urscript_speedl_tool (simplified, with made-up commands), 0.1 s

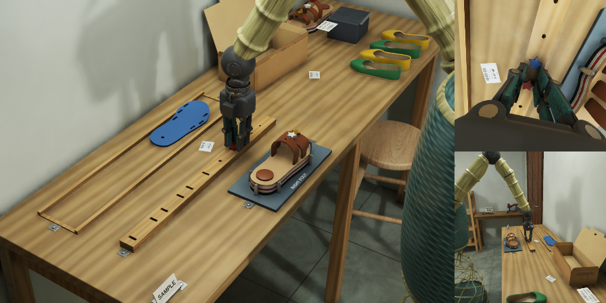R 29 1038 1519, 0 100 0, 84 0 -55, 24. Base. Camera 1080, 0 58 82, 100 0 0

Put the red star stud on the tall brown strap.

speedl(in_tool([0.004, 0.003, -0.085, 0.00, 0.00, 0.00]), a=5)
rq_move(223)
set_base([0.000, 0.000, 0.00])
